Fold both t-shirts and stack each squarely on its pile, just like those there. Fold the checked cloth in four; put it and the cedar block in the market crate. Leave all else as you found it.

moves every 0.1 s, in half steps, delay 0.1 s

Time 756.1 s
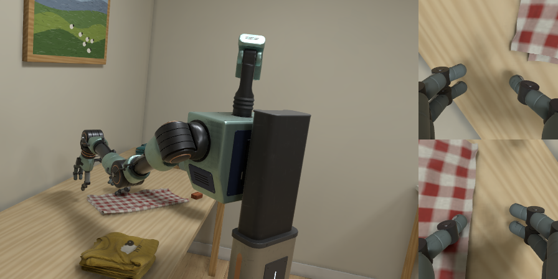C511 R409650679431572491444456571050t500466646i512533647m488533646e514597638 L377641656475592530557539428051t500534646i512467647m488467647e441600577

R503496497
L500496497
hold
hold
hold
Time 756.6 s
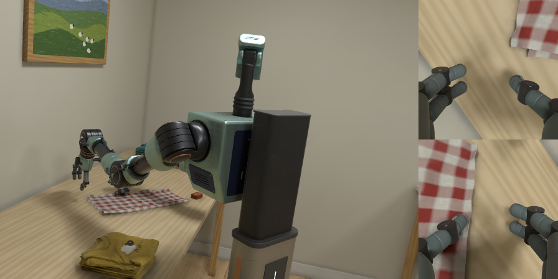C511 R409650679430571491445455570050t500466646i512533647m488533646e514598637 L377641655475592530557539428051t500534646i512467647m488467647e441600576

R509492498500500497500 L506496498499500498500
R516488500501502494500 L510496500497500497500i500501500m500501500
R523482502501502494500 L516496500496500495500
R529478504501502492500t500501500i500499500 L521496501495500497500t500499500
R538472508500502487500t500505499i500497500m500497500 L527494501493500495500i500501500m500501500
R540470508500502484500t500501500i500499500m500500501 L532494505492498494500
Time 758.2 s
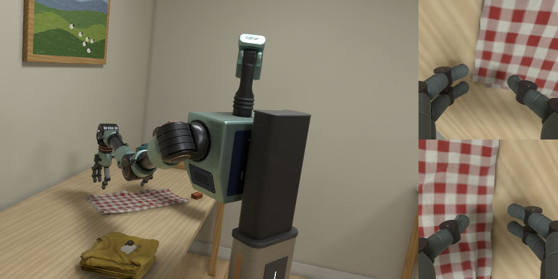C511 R437640686465594496435479573045t500469645i512531647m488531647e517601637 L400639658490599512563515424046t500532646i512469647m488469647e448595585

R550492511501502473500m500499500 L553494506490498490500i500501500m500501500
R549494509501502473500 L555496504491500492500i500501500
R544494510501502476500 L549498504491500492500
R538496508501504479500t500501500i500499500m500499500 L544498503492498494500t500499500i500501500m500501500
R528498506500502484500 L532496502495498497500
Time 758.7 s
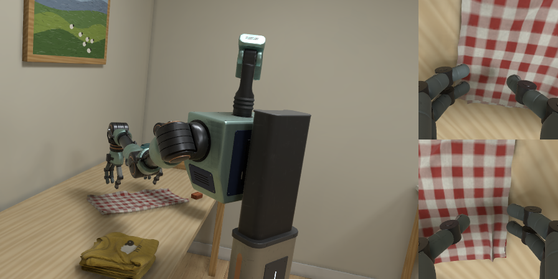C511 R450638690487599497434494575043t500469645i512530647m488530647e516598640 L413639659498600503565504424044t500531646i512470647m488470647e453593589

R520498502501502492500 L523498500497500497500
R511496501502500496500 L513498497
hold
hold
hold
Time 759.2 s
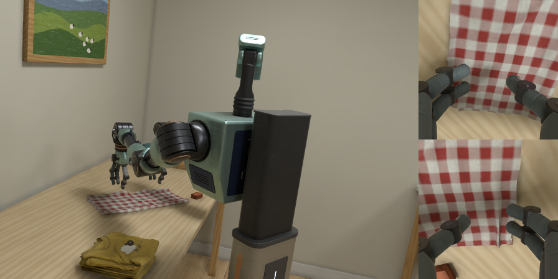C511 R454638691495600498435498576042t500470645i512529647m488529647e516597641 L418639660500600500565500424043t500530646i512471647m488471647e455592590

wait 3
L500496497
hold
hold
R503498497
hold
B500497502
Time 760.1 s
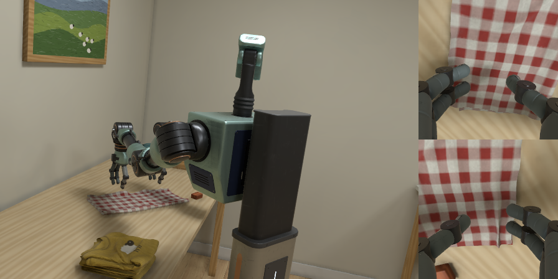C511 R454638691495600498434498576042t500470645i512529647m488529647e516597641 L418638660500600501565500424043t500530646i512471647m488471647e455592590

B500493506
B500488511
L504498499 B499482516
B499477521
B499472525
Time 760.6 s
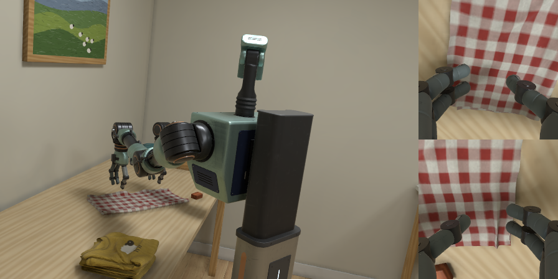C511 R453638691495600498432498574042t500470645i512529647m488529647e517597643 L418639659501600501567500426043t500530646i512471647m488471647e458592590

B500466530
B500462534
B500458538
B499454542
B499449546
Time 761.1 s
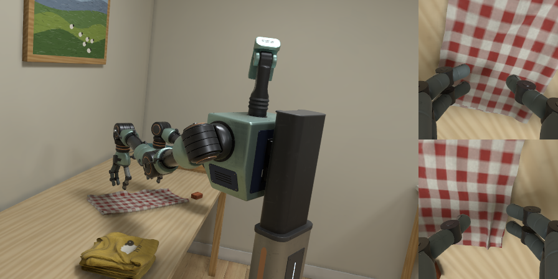C511 R451639693496600497425498566042t500470645i512529647m488529647e520597651 L420639657500600501575500434043t500530646i512471647m488471647e467592593

B500445549
B501441553
B501438555
B500434560
B500432562
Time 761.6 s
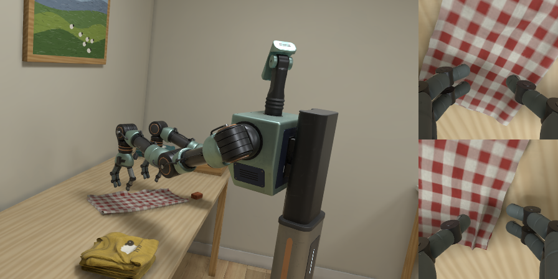C511 R447639694496600497413498549042t500470645i512529647m488529647e523597670 L424639653500600501587500451043t500530646i512471647m488471647e484592601

B501431562
B501428564
B501424568
B501424569
B502423569
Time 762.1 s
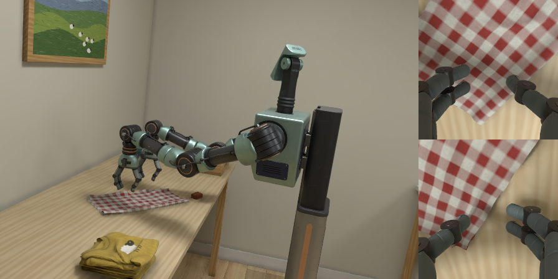C511 R443638695497600496405498530042t500470645i512529647m488529647e522597685 L429639650500600501595500470043t500530646i512471647m488471647e497592610

B502422570
B502420572
B501422570
B501422570
B502423570
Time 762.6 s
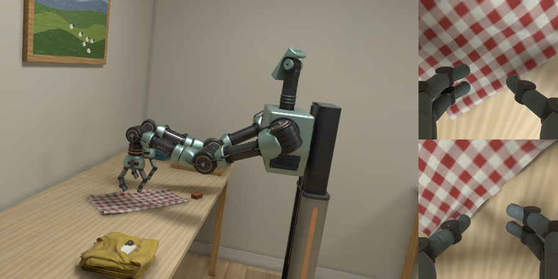C511 R437638696498600495400498502042t500470645i512529647m488529647e515597709 L436638648500600501600500497043t500530646i512471647m488471647e514592630

B502423570
B501425567
B501427565
B501429564
B501432562
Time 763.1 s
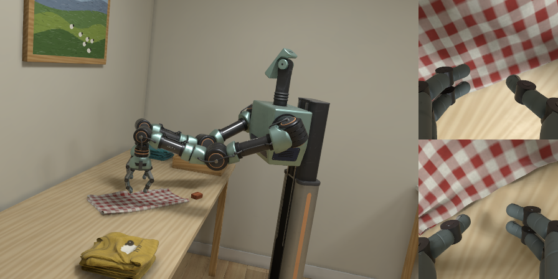C511 R431638694499600495403498478042t500470645i512529647m488529647e504597726 L442638648500600501598500522043t500530646i512471647m488471647e522592649

B501433561
B501438556
B500440554
B500442552
B500447547
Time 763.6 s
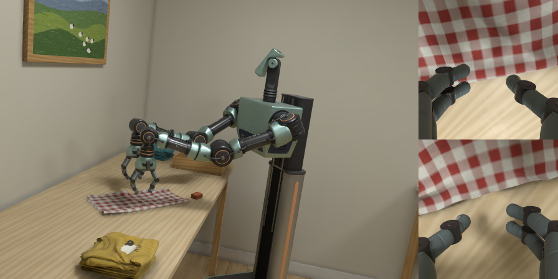C511 R427639691501600495409498458042t500470645i512529647m488529647e491597738 L447639648500600501591500542043t500530646i512471647m488471647e525592666

B499452543
B499457539
B499460536
B500465532
B500470527
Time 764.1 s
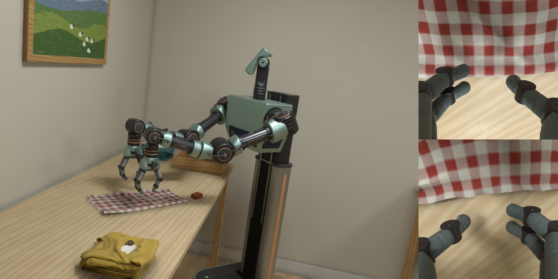C511 R425638690501600495416498445042t500470645i512529647m488529647e482597744 L451638650499600500584500555043t500530646i512471647m488471647e525592678

B500475522
B499480518
B499486514
B499490509
hold
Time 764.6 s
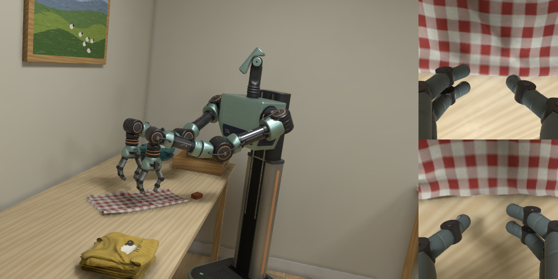C511 R424638688502600495420498439042t500470645i512529647m488529647e478597747 L453638650500600500580500560043t500530646i512471647m488471647e525592683

hold
hold
hold
hold
hold
